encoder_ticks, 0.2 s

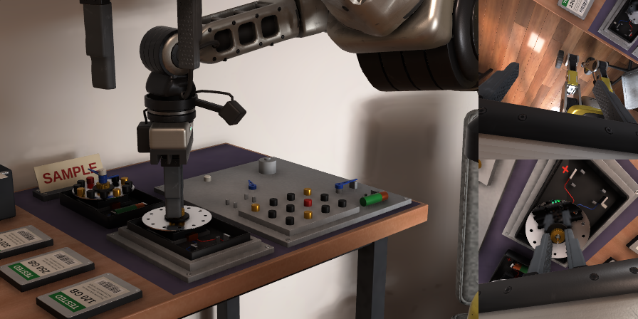R joints 86 2 -99 73 -91 80 -143, 460 47 904, 0 0 -100, -56 83 0, 20. L joints -8 122 33 126 -52 88 -134, 298 271 1142, 0 0 -100, 0 -100 0, 110. Torso joints 431. Base. Camera -190 824 1266, 55 -79 -28, -82 -57 -1
3027,2074,926,2873,1012,2963,419,20,1960,3432,2418,3478,1462,3054,529,110,431,0,0,2048

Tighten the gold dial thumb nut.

3026,2074,927,2873,1011,2963,550,13,1960,3432,2418,3478,1462,3054,529,110,431,0,0,2048
